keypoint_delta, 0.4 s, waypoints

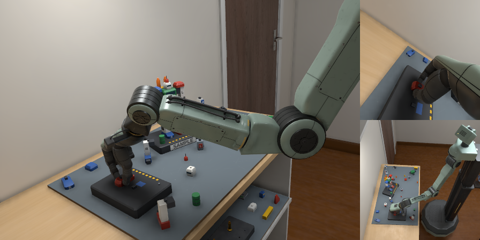R -199 420 692, -3 100 3, -70 -4 71, 11, tips 19 34 148, 21 73 150, 8 54 76, -14 51 68. Base. Camera 476, -3 36 93, 100 8 0

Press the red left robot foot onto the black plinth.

R500503500494500507509501491t504525492i504477491m500500500r500500500 B500500500
